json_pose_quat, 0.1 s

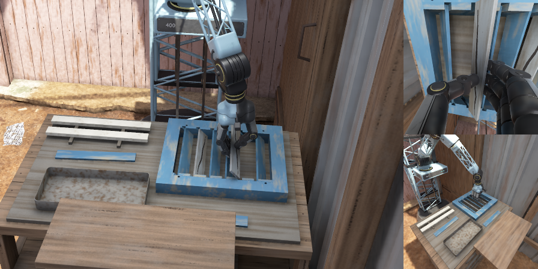R 718 208 824, 0 16 -99, -2 -99 -16, 0, tips 0 5 165, 30 28 180, 0 28 181, -30 28 180. Camera 2098 97 1866, -81 -1 -59, -4 100 4
{"arm": {"position": [0.718, 0.208, 0.824], "rotation": [0.078, -0.997, 0.011, 0.003], "gripper": 0.000, "thumb": [0.000, 0.005, 0.165], "index": [0.030, 0.028, 0.180], "middle": [0.000, 0.028, 0.181], "ring": [-0.030, 0.028, 0.180]}}

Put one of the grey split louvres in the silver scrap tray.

{"arm": {"position": [0.722, 0.189, 0.851], "rotation": [0.093, -0.995, 0.028, -0.009], "thumb": [0.000, 0.003, 0.167], "index": [0.030, 0.025, 0.180], "middle": [0.000, 0.024, 0.180], "ring": [-0.030, 0.024, 0.179]}}
